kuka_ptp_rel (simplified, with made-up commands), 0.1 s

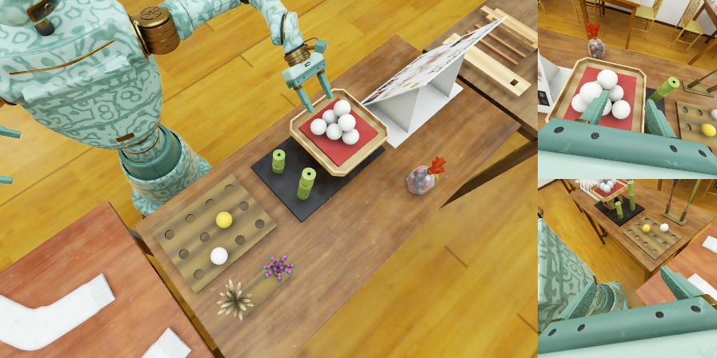R joints 61 51 0 139 -104 120 -34, 310 -180 329, 20 71 -68, 97 -25 2, 110. L joints 107 109 -85 117 91 -67 -135, 430 573 246, 74 19 -64, 25 -97 0, 63. Torso joints 318. Base. Camera 847 219 945, -35 16 -92, 43 90 0

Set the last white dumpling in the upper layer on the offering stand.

R: PTP_REL {A1 -0.06, A2 0.01, A3 0.03, A4 0.02, A5 0.00, A6 -0.01, A7 -0.02}
L: PTP_REL {A1 -1.14, A2 -1.65, A3 0.44, A4 2.87, A5 -2.30, A6 -0.92, A7 4.96}
